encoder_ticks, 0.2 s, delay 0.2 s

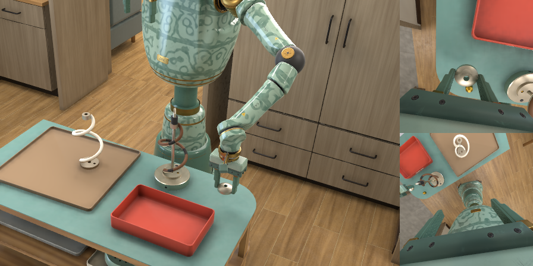R joints 123 10 -90 109 -91 103 -115, 284 24 518, 0 0 -100, 0 -100 0, 110. L joints 41 69 -77 82 93 -63 45, 349 494 87, 0 0 -100, 23 -97 0, 51. Torso joints 512. Base. Camera 1405 1222 1108, -66 -53 -54, -66 75 6
3446,2159,1019,3283,1012,3217,743,110,2517,2836,1169,2976,3110,1333,2561,51,512,0,0,2048

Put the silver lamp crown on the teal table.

3446,2159,1019,3283,1013,3217,743,110,2466,2742,1176,2790,3127,1415,2406,39,512,0,0,2048
